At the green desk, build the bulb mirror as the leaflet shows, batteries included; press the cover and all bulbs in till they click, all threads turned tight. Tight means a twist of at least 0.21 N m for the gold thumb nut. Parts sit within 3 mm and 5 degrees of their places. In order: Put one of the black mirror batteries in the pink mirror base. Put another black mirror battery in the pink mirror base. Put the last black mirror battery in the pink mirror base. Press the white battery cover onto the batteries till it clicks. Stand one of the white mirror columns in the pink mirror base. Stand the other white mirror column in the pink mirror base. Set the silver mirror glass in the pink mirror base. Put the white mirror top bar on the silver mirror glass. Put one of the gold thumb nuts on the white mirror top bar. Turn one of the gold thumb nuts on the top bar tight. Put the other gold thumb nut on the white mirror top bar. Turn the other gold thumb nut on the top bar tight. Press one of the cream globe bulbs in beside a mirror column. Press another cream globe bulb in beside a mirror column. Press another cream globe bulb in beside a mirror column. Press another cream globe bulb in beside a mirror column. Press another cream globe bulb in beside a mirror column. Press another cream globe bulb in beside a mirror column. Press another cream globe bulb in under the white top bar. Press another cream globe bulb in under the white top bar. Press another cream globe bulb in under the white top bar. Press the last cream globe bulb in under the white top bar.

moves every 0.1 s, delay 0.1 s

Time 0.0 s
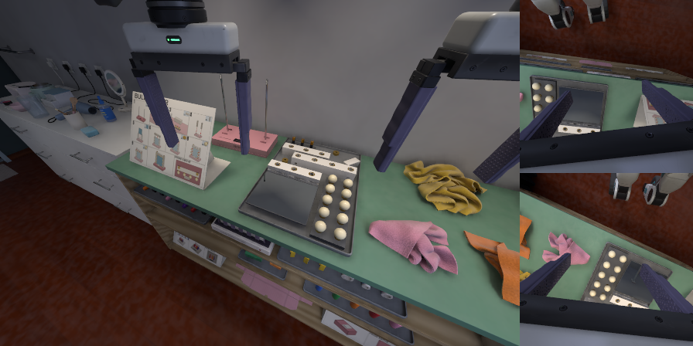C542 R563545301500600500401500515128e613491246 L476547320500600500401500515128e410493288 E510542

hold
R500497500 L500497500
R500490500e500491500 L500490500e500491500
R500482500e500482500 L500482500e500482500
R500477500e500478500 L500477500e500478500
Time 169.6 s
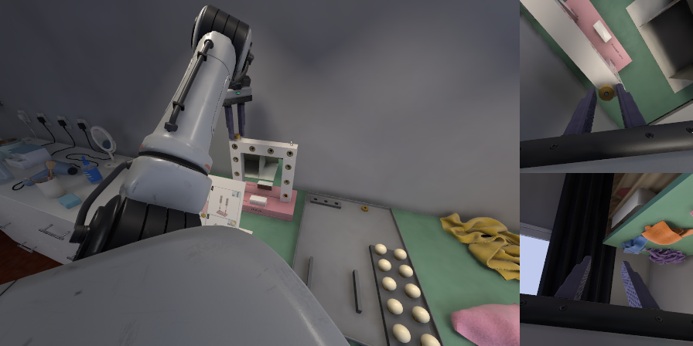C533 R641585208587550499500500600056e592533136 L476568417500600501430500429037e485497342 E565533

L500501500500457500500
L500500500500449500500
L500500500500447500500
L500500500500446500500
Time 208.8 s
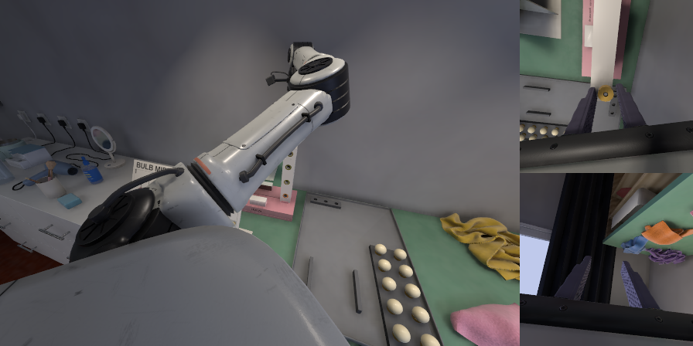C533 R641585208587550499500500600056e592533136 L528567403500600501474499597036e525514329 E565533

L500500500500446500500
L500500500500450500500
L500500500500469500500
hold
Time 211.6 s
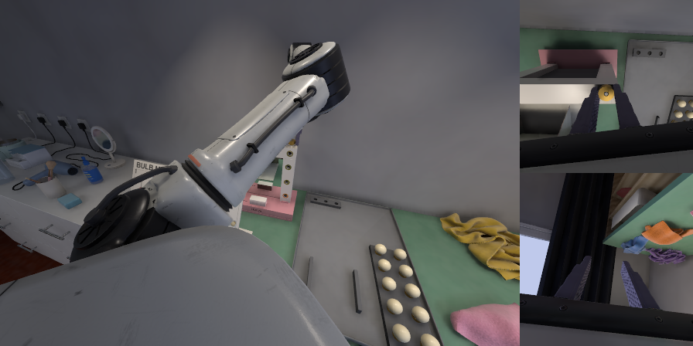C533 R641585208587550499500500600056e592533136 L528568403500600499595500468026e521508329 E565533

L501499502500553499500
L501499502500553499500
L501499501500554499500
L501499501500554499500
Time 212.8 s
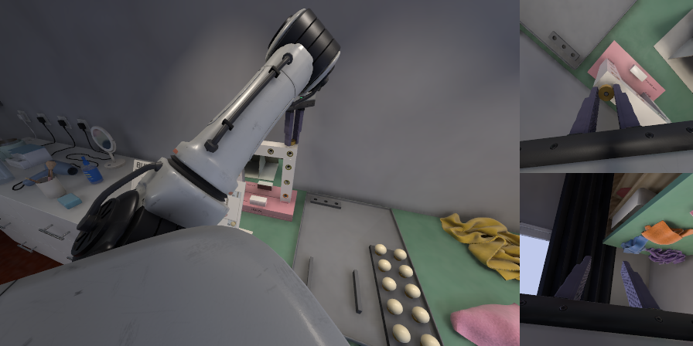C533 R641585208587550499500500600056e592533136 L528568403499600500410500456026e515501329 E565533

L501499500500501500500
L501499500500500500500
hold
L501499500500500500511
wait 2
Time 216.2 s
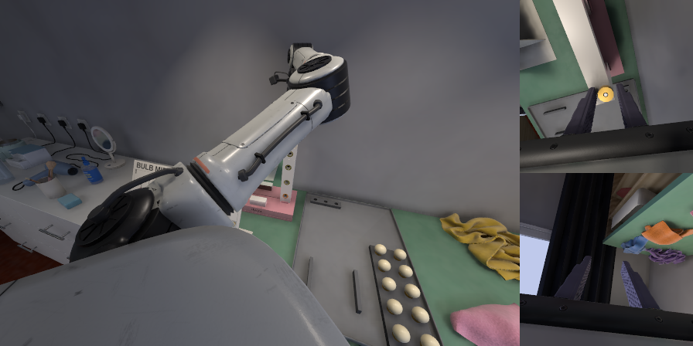C533 R641585208587550499500500600056e592533136 L528568403500600501524500597037e524514329 E565533

L500500500500447500500
L500500500500447500500
L500500500500447500500
L500500500500450500500
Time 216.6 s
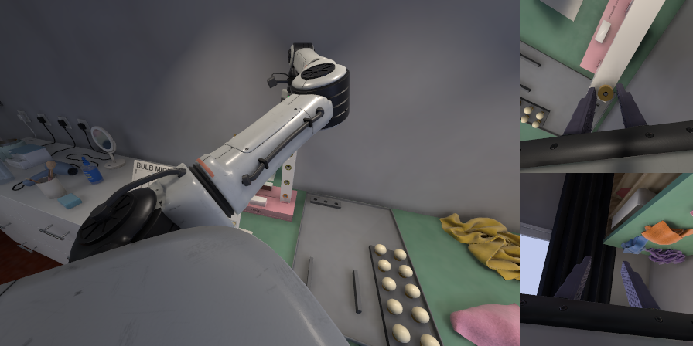C533 R641585208587550499500500600056e592533136 L528568403500600501438499579037e525516329 E565533

L500500500500469500500
L500501500500489500500
hold
L500500500500500500463
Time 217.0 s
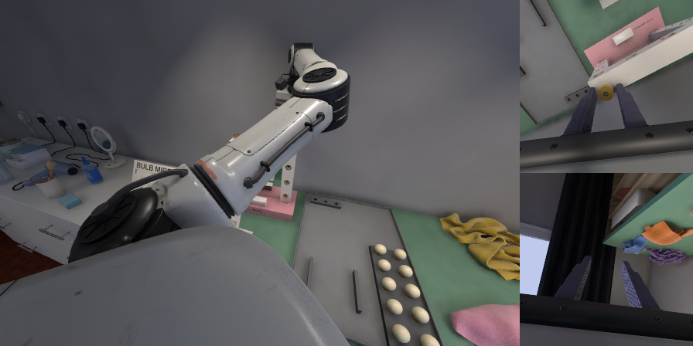C533 R641585208587550499500500600056e592533136 L528568403499600501419499558037e525517329 E565533

hold
hold
hold
hold
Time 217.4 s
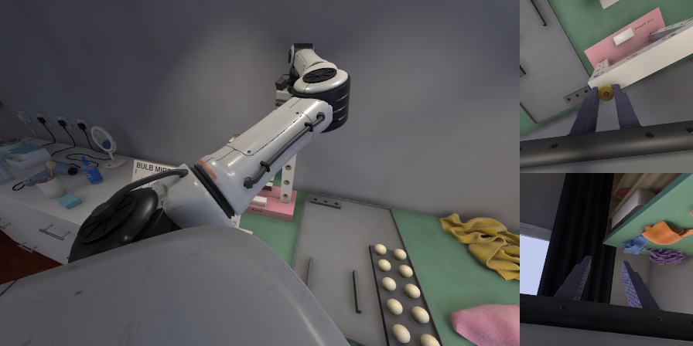C533 R641585208587550499500500600056e592533136 L528568403499600501419499558026e525517329 E565533

hold
L499500500500504500500e498495500
L500500500500523500500
L500500500500542500500
L499500500500551500500
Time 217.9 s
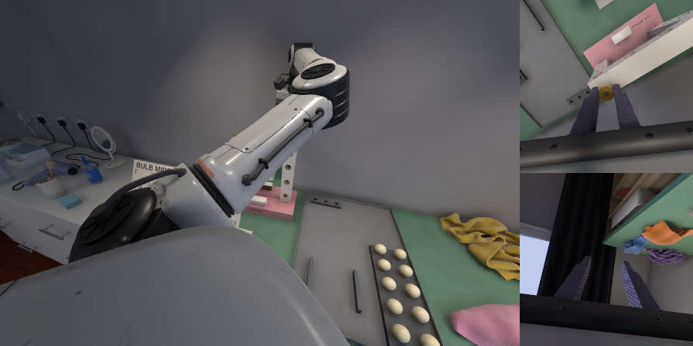C533 R641585208587550499500500600056e592533136 L528568403499600501435499576026e525515329 E565533

L499500501500553500500
L499500501499554500500
L499499501500554500500
L499499501500553500500
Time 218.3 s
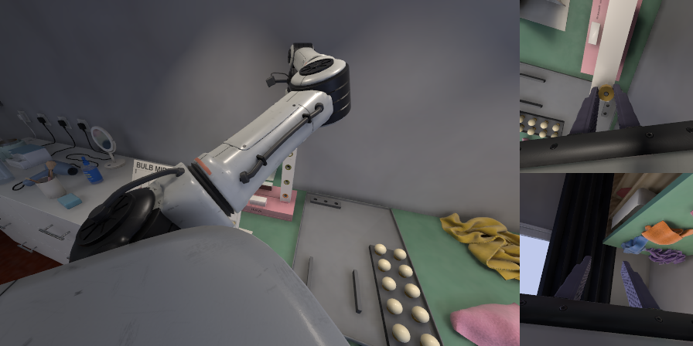C533 R641585208587550499500500600056e592533136 L528568403500600500519500598026e524513329 E565533

L499499501500553500500
L499499502500553500500
L499499502500554500500
L499499502500554500500
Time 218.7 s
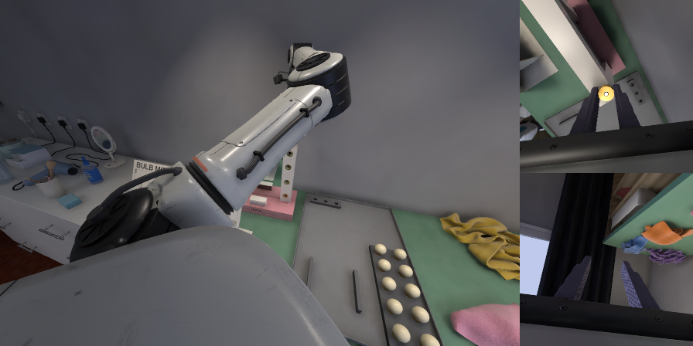C533 R641585208587550499500500600056e592533136 L528568403500600500584500555026e523511329 E565533

L500499502500553500500
L500499502501553499500e495491500
L500499502501554499500
L500499502501554499500
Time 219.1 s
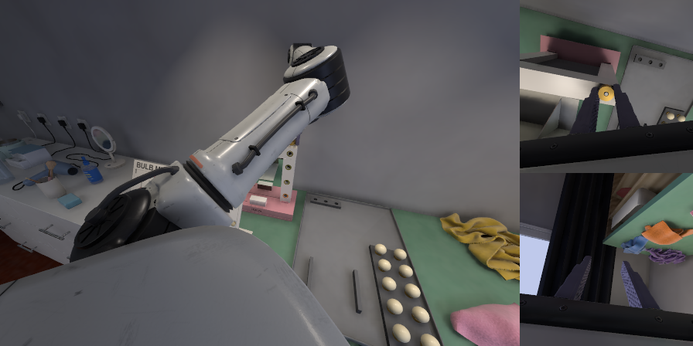C533 R641585208587550499500500600056e592533136 L528568403500600500597500478026e522508329 E565533

L501499502500554499500
L501499502500553499500
L501499502500553499500
L501499502500554499500
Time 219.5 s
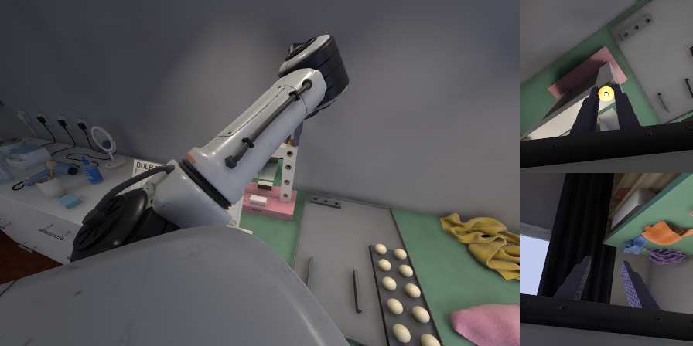C533 R641585208587550499500500600056e592533136 L528568403500600499560500420026e520506329 E565533

L501499502500554499500
L501499501500553499500
L501499501499553499500e491491502
L501499501499554499500
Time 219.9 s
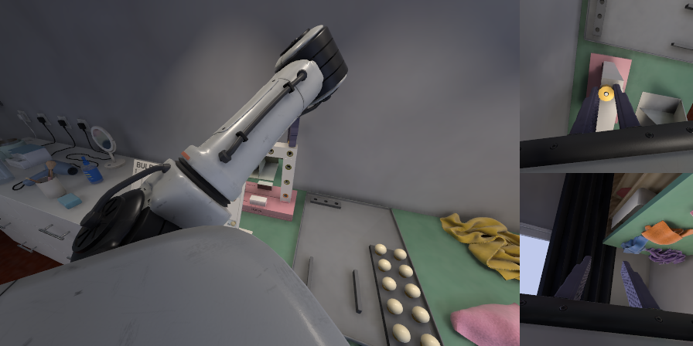C533 R641585208587550499501500600056e592533136 L528568403499600500474500403026e518504329 E565533

L501499501499554499500
L501499501500554500500
L501499500500550500500
L501499500500531500500
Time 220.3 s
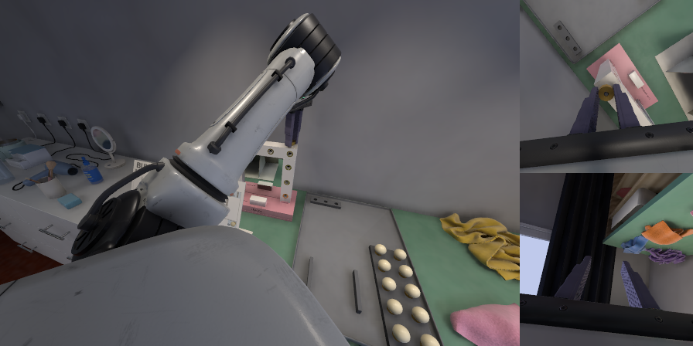C533 R641585208587550499501500600056e592533136 L528568403499600500413499450026e515501329 E565533

L501499500500511500500
hold
hold
L501498500500500500511
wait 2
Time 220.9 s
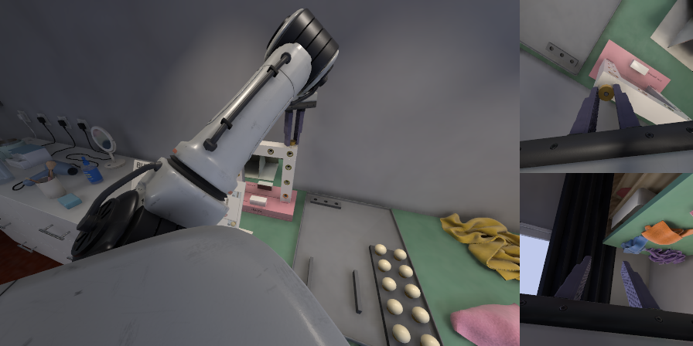C533 R641585208587550499500500600056e592533136 L528568403499600500409499459026e515501329 E565533

hold
L499500500
hold
hold
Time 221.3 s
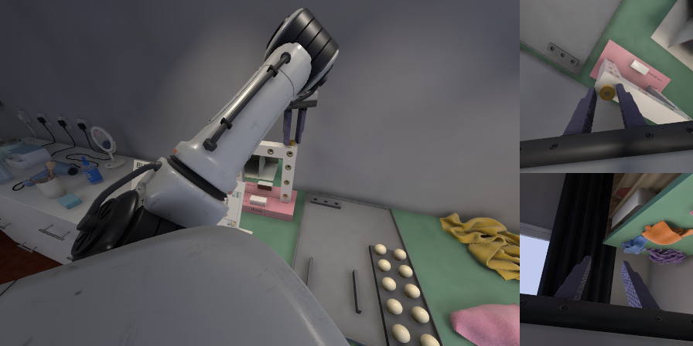C533 R641585208587550499500500600056e592533136 L528568403499600500409500459037e515501329 E565533

L500501499
L500501499500488500500
L500501500500466500500
L500500500500452500500
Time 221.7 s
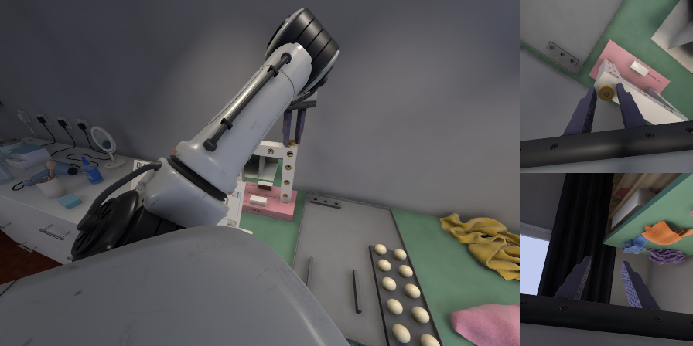C533 R641585208587550499500500600056e592533136 L528568403500600500415500447037e516502329 E565533

L501500500500447500500
L501500500500447500500
L500500500500447500500
L500500500500446500500
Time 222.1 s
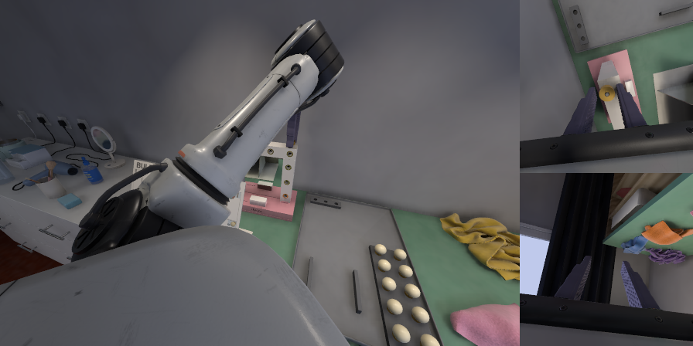C533 R641585208587550499500500600056e592533136 L528568403500600499478499402037e518505329 E565533

L500500500500446500500
L500500500500447500500
L500500500500447500500
L500500500500447500500e502503499
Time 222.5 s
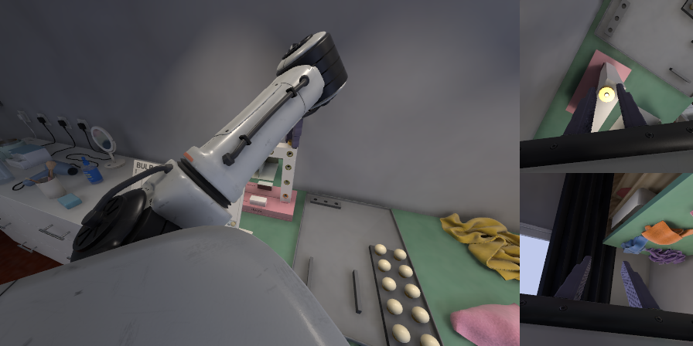C533 R641585208587550499500500600056e592533136 L528568403500600499563499423037e520507329 E565533

L500500500500447500500
L500500500500447500500
L500500500500446501500
L500500500500446501500
